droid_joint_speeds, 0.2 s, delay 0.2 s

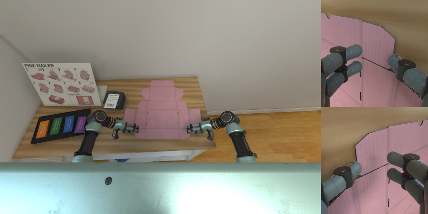R joints -9 19 96 59 -86 -91, 368 -191 44, 1 64 -77, 0 77 64, 31, tips 0 -25 145, 12 23 146, -12 23 146. L joints -8 14 97 54 -88 -90, 370 164 44, -1 -64 -77, 1 77 -64, 31, tips 0 25 145, 12 -23 147, -12 -23 147. Torso joints 825. Base. Head 0 60. Camera 119 0 770, 50 0 -86, 0 -100 0

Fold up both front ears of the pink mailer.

[0.00, -0.07, -0.04, -0.06, 0.02, -0.04, 0.75, 0.000, 0.000, 0.000, 0.000, 0.000, 0.000, 0.000, 0.000, 0.000, 0.00, -0.08, -0.04, -0.08, 0.02, -0.04, 0.75, 0.000, 0.000, 0.000, 0.000, 0.000, 0.000, 0.000, 0.000, 0.000, 0.000, 0.000, 0.000, 0.00, 0.00, 0.00]
